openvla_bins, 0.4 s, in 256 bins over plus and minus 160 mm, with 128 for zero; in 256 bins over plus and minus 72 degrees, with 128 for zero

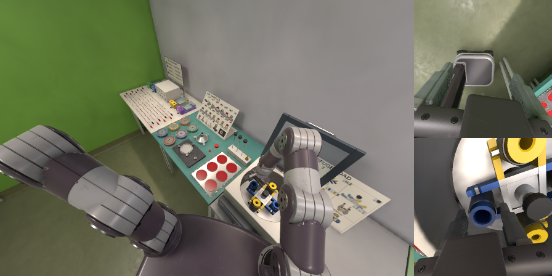R 283 272 817, -1 69 73, 51 63 -59, 53. L -425 303 621, -1 68 73, 43 -66 62, 94. Base. Camera 1728, 0 -68 -73

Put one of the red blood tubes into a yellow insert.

136 119 89 127 128 127 110 128 128 128 128 128 128 255 128 128 128
